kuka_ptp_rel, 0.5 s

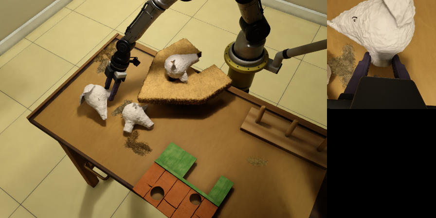R joints 47 24 47 69 34 17 -53, 417 -390 45, 41 -20 -89, -42 -91 1, 38. Camera 872 216 983, -45 -33 -83, -56 83 -3

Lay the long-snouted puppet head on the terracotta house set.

PTP_REL {A1 -10.24, A2 -4.60, A3 -9.85, A4 9.53, A5 -18.30, A6 2.79, A7 22.77}
GRIP(0.2)
